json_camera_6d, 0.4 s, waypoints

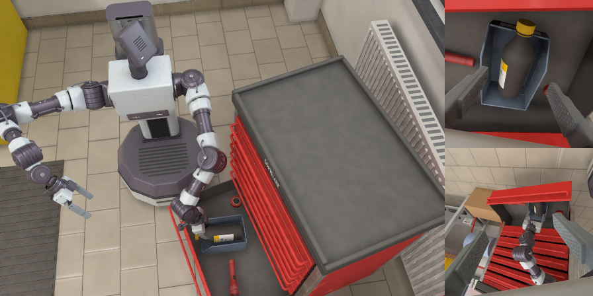R -526 226 1564, 62 58 54, -19 -56 81, 102. L -79 368 1859, 26 42 87, -12 -88 47, 91. Camera 2186, -1 -51 -86
{"right": {"position": [-0.526, 0.226, 1.564], "rotation": [-0.765, 0.600, 0.233, -0.188, -0.555, 0.810], "gripper": 0.102}, "left": {"position": [-0.079, 0.368, 1.859], "rotation": [-0.957, 0.227, 0.180, -0.120, -0.877, 0.466], "gripper": 0.091}}

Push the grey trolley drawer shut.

{"right": {"position": [-0.525, 0.226, 1.564], "rotation": [-0.765, 0.600, 0.233, -0.188, -0.555, 0.810], "gripper": 0.102}, "left": {"position": [-0.101, 0.359, 1.837], "rotation": [-0.957, 0.225, 0.181, -0.119, -0.879, 0.462], "gripper": 0.091}}
